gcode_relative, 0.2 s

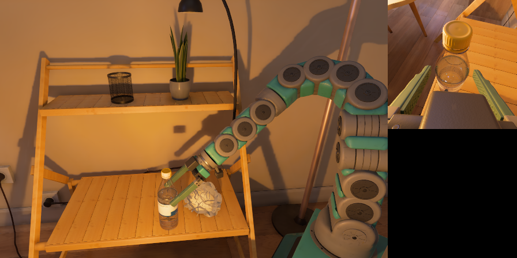R 513 279 128, 43 64 -63, 83 -55 0, 80. Camera 78 704 632, 57 -71 -42, -78 -63 0

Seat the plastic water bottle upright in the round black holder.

G91 G1 X5.6 Y8.9 Z-8.6 A0.0 B0.2 C0.2 S40.0
